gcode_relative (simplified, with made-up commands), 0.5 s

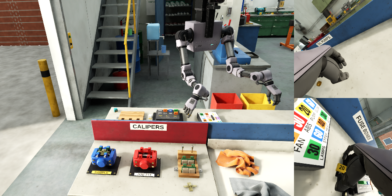R 512 -358 30, -18 -27 -95, 74 -67 5, 30, tips 16 15 108, 24 76 110, 5 44 74, -11 40 66, -27 38 60. L 671 257 114, 11 2 -99, -99 -8 -11, 20, tips 15 -29 124, 22 -65 125, 5 -64 125, -11 -40 66, -27 -38 59. Base. Camera 1764 -1012 884, -87 23 -45, 27 96 -3

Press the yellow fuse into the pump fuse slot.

T1 G91 G1 X0.2 Y3.0 Z5.5 A6.3 B-7.9 C-34.3 S28.6
T1 M100 (thumb) -0.5 1.9 -0.5
T2 G91 G1 X0.0 Y0.0 Z0.0 A0.0 B0.0 C0.0 S20.7
